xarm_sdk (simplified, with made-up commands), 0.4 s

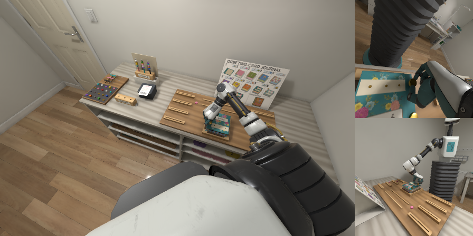R 338 -391 97, 0 1 -100, -26 97 1, 9, tips 18 29 107, 18 63 108, 7 44 63, -10 42 56, -22 42 51. Base. Head -25 55. Camera 57 -36 733, 52 -24 -82, -42 -91 0
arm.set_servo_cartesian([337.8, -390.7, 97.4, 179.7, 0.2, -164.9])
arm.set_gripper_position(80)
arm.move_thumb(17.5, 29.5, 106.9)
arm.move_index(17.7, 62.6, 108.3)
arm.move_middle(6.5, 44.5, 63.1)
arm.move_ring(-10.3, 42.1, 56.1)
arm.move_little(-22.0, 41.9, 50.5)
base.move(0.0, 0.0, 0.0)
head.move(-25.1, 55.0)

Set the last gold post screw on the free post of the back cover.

arm.set_servo_cartesian([339.2, -389.1, 88.6, 179.6, 0.1, -164.8])
arm.set_gripper_position(0)
arm.move_thumb(17.7, 37.9, 102.9)
arm.move_index(19.1, 52.7, 104.2)
arm.move_middle(6.5, 44.5, 63.0)
arm.move_ring(-10.5, 42.3, 56.0)
arm.move_little(-21.6, 41.9, 50.3)
